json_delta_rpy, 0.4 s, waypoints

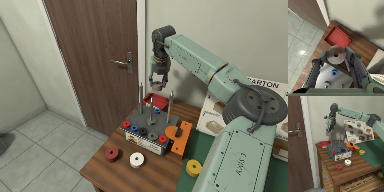R 831 195 192, 26 12 -96, 41 -91 0, 52. Base. Head 22 35. Camera 238 32 545, 76 30 -58, 37 -93 0

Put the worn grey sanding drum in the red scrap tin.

{"arm": {"position": {"x": 59.6, "y": 10.1, "z": -82.2}, "rotation": {"roll": 0.1, "pitch": -0.7, "yaw": -0.1}, "grip": 0.37}, "base": {"forward": -0.1, "left": 0.0, "turn_left": 0.0}, "head": {"pan": -0.1, "tilt": 0.0}}
